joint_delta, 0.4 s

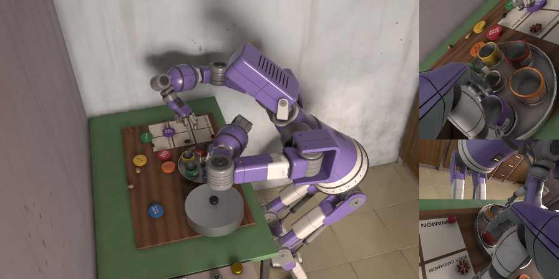R joints 113 57 -67 85 121 -112 -97, 455 -281 116, 0 0 -100, -71 71 0, 78, tips 15 0 125, 24 94 126, 6 93 126, -10 40 66. L joints 127 8 -95 131 61 -97 113, 344 -80 55, -10 2 -100, -98 17 10, 45, tips 15 -15 124, 24 -75 125, 6 -75 125, -10 -43 56. Torso joints 327. Base. Camera 572 1262 1396, -10 -74 -67, -98 18 -5

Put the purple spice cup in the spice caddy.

R501500500500500499501501t500500500i500500500m500500500r500500500 L504480473532448472551486t501480497i499511498m500509498r500500500 B500500500
